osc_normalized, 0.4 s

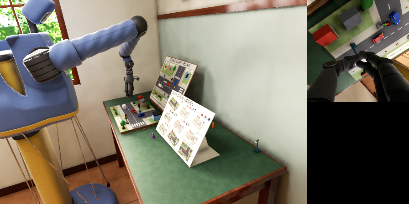R 593 233 128, -15 -11 -98, -61 -77 18, 0, tips 0 -10 176, 15 12 178, -15 6 176. Base. Camera 199 -1271 702, 34 85 -39, 91 -41 -10

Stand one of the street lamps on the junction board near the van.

[-0.010, 0.027, -0.042, 0.007, 0.002, 0.018, 1.00, 0.000, 0.000, 0.000, 0.000, 0.000, 0.000, 0.000, 0.000, 0.000, 0.000, 0.000, 0.000]
